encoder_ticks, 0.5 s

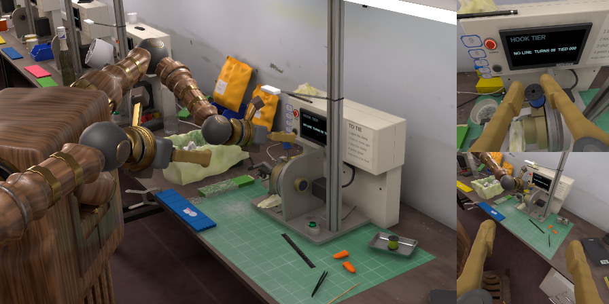R joints 131 64 75 140 122 25 1, 329 -55 434, 23 88 -41, 95 -29 -9, 100. L joints 141 80 13 130 5 80 126, 451 509 226, 71 62 -33, 69 -69 20, 24. Torso joints 323. Camera 636 -1054 881, -19 90 -40, 98 19 -6
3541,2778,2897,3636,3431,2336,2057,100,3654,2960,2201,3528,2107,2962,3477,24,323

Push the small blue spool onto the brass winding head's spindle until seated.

3539,2779,2897,3635,3432,2337,2055,100,3637,2928,2207,3524,2128,2971,3478,1,323
